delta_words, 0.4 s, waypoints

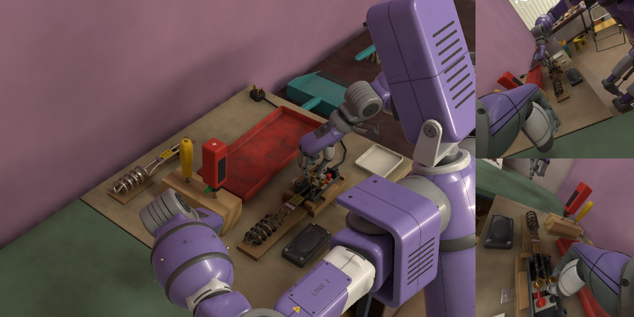R 211 1022 1170, 0 100 -1, -98 0 -21, 2, tips 15 35 125, 16 60 126, 7 43 73, -10 40 65. L -38 945 829, 0 100 0, -49 0 -87, 0, tips 21 -44 80, 17 -46 124, 6 -44 75, -10 -40 66. Base. Camera 1926, 1 64 77, 100 -2 0

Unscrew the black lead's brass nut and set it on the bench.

R left 1 ccw 40 close 2t501511497i503486495m500500495r500500495 L right 0 tipaway 0t500500499i499499501m500500501r500500501 B499500500
